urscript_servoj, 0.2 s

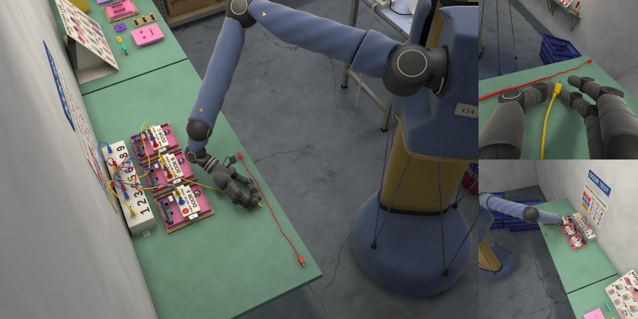R joints 61 115 -105 100 -18 68 95, 321 -706 23, 40 82 -40, 88 -23 41, 14, tips 0 -17 176, 15 26 178, -15 11 177. Torso joints 608. Base. Camera 1211 -521 1375, -61 -15 -78, -14 99 -8
servoj([1.0574, 2.0001, -1.8323, 1.7414, -0.3121, 1.1879, 1.6564])
rq_move(232)
set_thumb([0.000, -0.017, 0.176])
set_index([0.015, 0.026, 0.178])
set_middle([-0.015, 0.011, 0.177])
set_torso([0.608])
set_base([0.000, 0.000, 0.0000])

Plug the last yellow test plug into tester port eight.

servoj([1.0568, 1.9993, -1.8344, 1.7430, -0.3103, 1.1818, 1.6534])
rq_move(255)
set_thumb([0.000, 0.004, 0.163])
set_middle([-0.015, -0.004, 0.170])
set_base([0.000, 0.000, 0.0001])
